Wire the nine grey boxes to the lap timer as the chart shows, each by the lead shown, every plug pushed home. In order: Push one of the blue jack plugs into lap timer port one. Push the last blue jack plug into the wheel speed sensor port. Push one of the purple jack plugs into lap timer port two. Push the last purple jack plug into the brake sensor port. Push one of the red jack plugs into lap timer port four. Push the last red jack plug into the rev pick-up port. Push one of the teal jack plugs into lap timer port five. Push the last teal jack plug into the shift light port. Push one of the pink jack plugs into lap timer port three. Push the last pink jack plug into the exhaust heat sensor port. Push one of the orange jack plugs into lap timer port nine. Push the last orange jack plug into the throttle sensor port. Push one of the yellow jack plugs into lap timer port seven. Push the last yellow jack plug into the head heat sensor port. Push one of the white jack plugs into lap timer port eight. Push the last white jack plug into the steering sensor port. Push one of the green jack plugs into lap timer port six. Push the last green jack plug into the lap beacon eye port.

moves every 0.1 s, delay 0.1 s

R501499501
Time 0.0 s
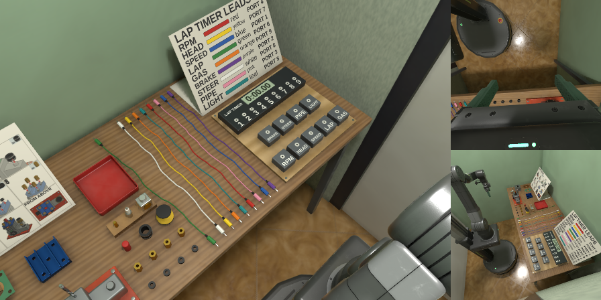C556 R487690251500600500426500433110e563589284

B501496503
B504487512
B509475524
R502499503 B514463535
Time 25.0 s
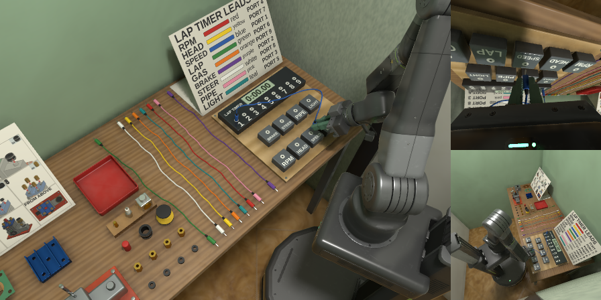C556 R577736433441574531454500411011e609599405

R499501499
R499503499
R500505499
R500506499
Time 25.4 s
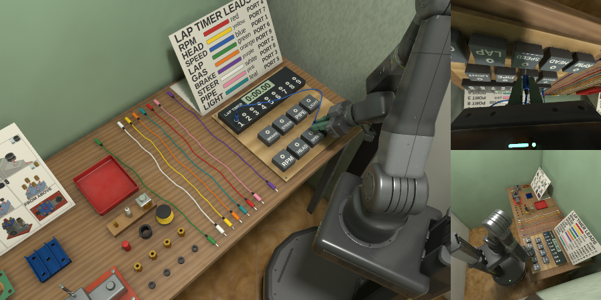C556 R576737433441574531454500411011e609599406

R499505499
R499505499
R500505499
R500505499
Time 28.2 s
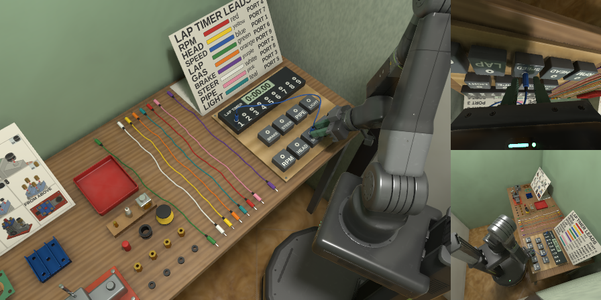C556 R578741432442576530454500411028e610602410

R507468495505501495500
R503458497511501498500
R502447498517499498500
R502440498521497496500
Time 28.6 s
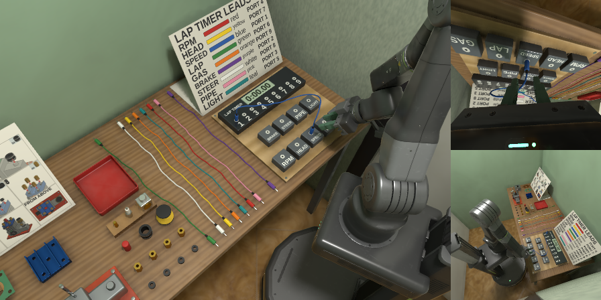C556 R582727430448577536453509412028e606590386

R501438498522493494500
R496439498522488491500
R485441498521483489500
R473447498519477489500
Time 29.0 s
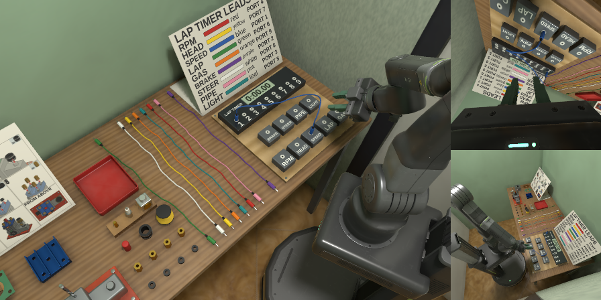C556 R582700429449567554465542416028e603585342

R459460498513472488500
R448474499508470486500
R442488500505470484500
R440497499504471483500
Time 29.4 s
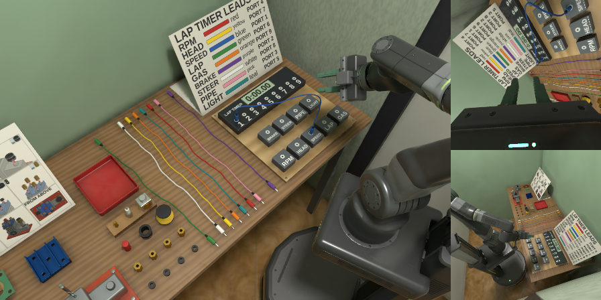C556 R565681428441566546509562422028e612588326

R438502498505472482500
R437504498507473481500
R436504498509475481500
R437504498512478481500
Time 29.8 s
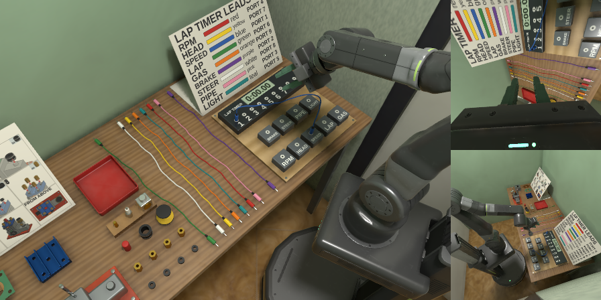C556 R538681427447580528557558442028e611585344

R437504498514480482500
R437505498516482484500
R438506500517484486500
R439508502518485488500
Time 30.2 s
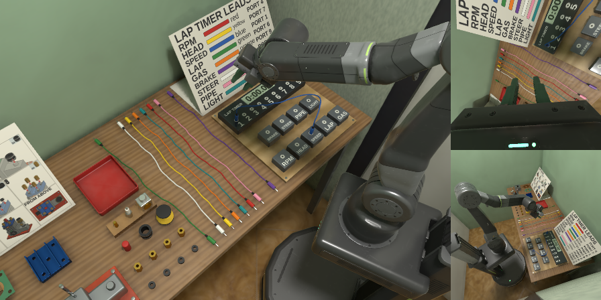C556 R513682426460587529583548472028e593585357

R440514507519488488500
R443520513519490489500
R450528521518492490500
R458535529517495490500
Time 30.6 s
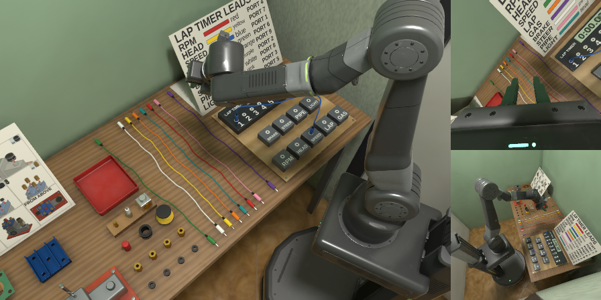C556 R482687428470582549595531505028e568591363

R466540534516496491500
R473543538515496492500
R478545541513497493500
R481546542512498494500
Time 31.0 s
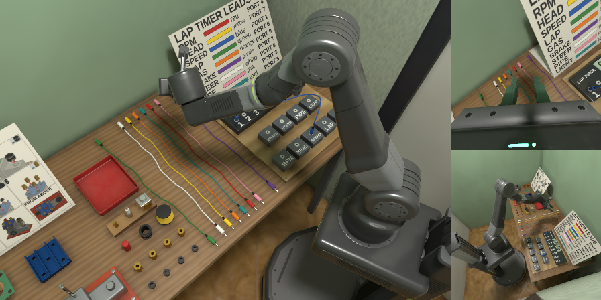C556 R465703442477572566597514519028e543605373

R483547542511498495500
R485547543510498496500
R488548544508498498500
R492547543506499499500
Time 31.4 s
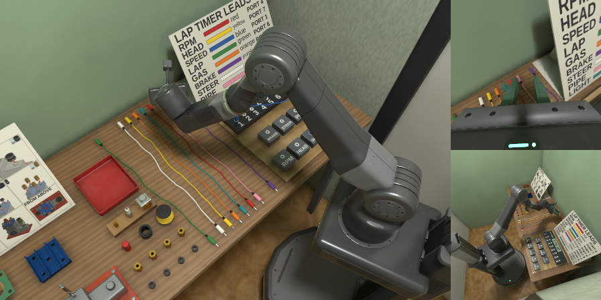C556 R455723459480561576597503524028e526625386

R500543539504502499500
R506536533502504500500
R509527525500504500500
R509519517
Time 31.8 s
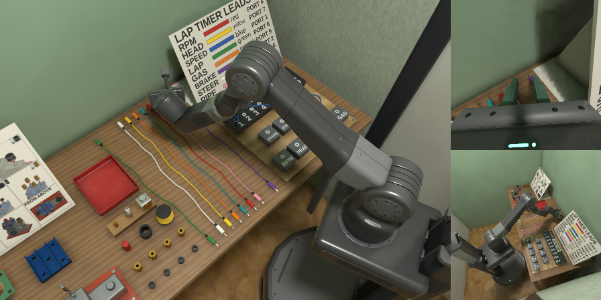C556 R452741475482556581597500522028e519643398

R506509508
hold
hold
hold
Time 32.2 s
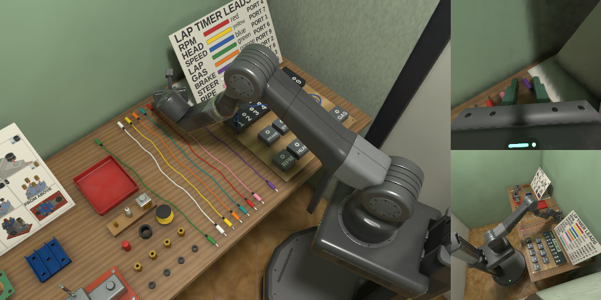C556 R454746480483557581598500521028e519647401

hold
hold
R502499500
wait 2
R501501500
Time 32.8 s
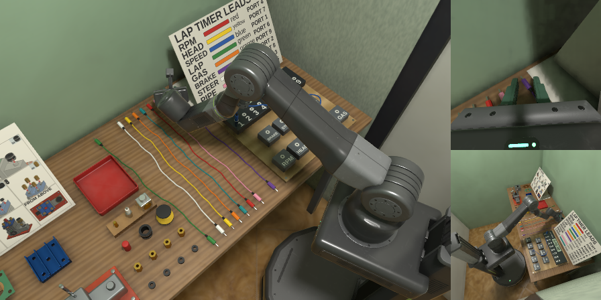C556 R455746480483557581598500520028e519647402

R500507503
R499514506
R499517506
R500515505500499500500
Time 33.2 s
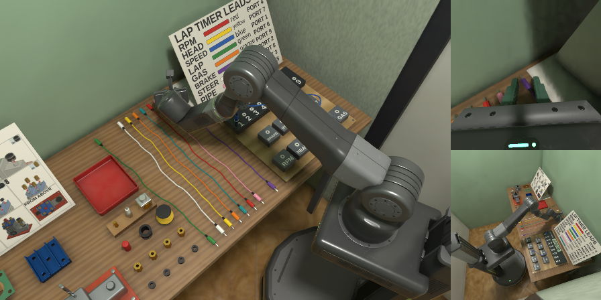C556 R454749482483557581598500520028e518650403

R500510504
R500506502
R500503500
R501501500
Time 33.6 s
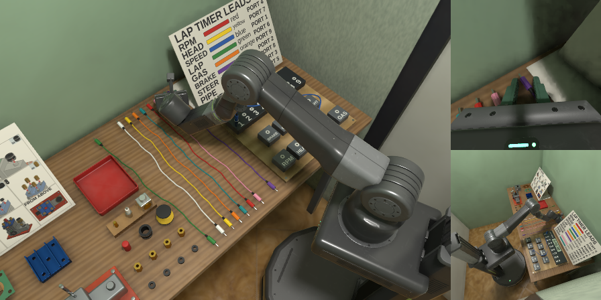C556 R454755484483557580598500521028e517655405

hold
hold
R501501500500500500472
hold
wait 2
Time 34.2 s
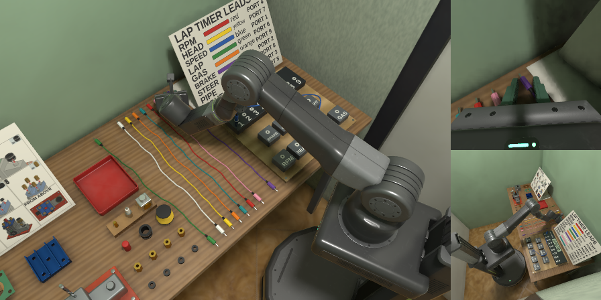C556 R454755484483557581598500521027e517655405

hold
hold
hold
hold
R501491496
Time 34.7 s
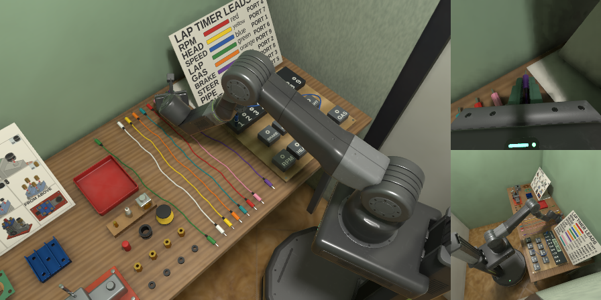C556 R454755484482556581598500521011e517655405

R500480492500500500500
R498465487501501499500
R497456484502502497500
R498449481501504495500
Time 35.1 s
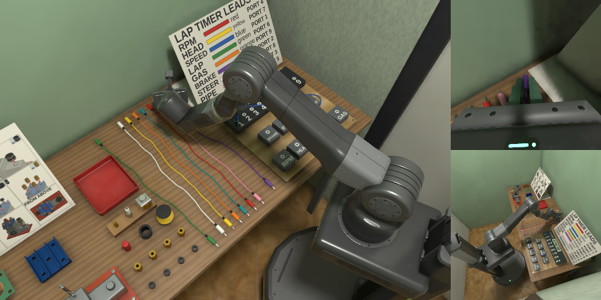C556 R453746481483556581598499521011e518649402

R500445479499506494500
R506443477496508492500
R515446476491509491500
R527452476485509490500
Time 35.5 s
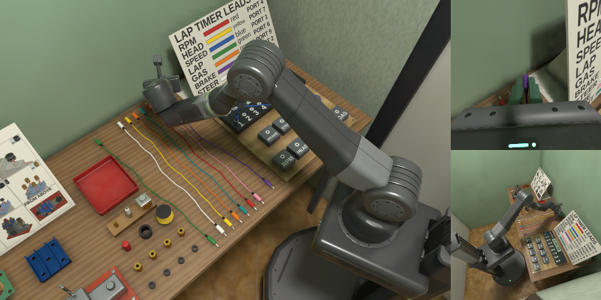C556 R453726473492558581599492515011e521634390

R538460477480508489500
R547471479475507490500
R553480482470506491500
R555488484466503493500
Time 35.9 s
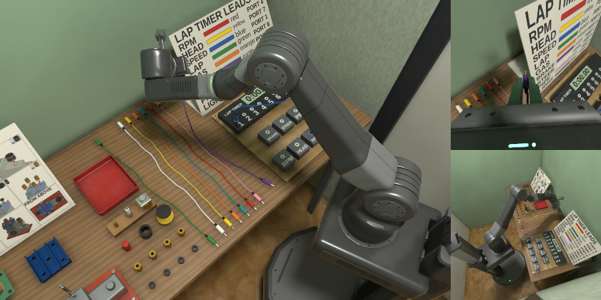C556 R469706462513578561597479507011e531619383

R555494486465501495500
R555501489464500499500
R555508491464500502500
R553516494464500505500
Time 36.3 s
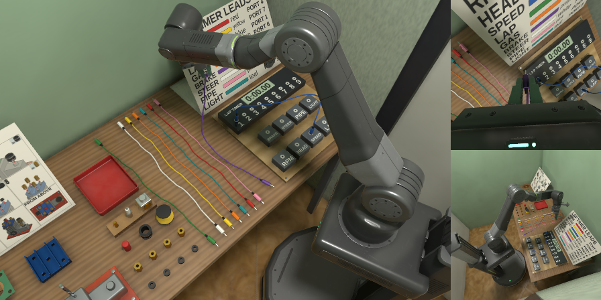C556 R490703456521596521596476515011e543611389

R550526497465501506500
R544537498468502507500
R535545498471502506500
R523546497480502502500
